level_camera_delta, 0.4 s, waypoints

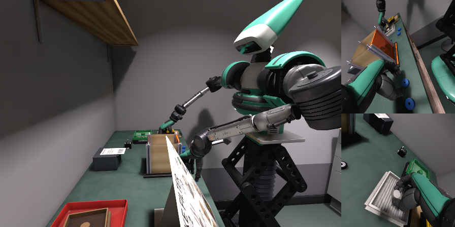R -33 420 1159, 2 100 1, -99 2 -12, 21, tips 15 29 124, 24 66 125, 6 65 125, -10 40 66, -21 40 59. L 93 395 667, 0 100 0, 34 0 -94, 37, tips 15 -21 124, 24 -73 125, 6 -73 125, -10 -40 66, -21 -39 60. Base. Camera 450, 0 21 98, 100 0 0

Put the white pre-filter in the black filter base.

R500475500501500500483t501514496i499492498m500492497r500500495l501501496 L499499499500500500501t500500500i500501500m500501500r500499499l500500500 B500500500
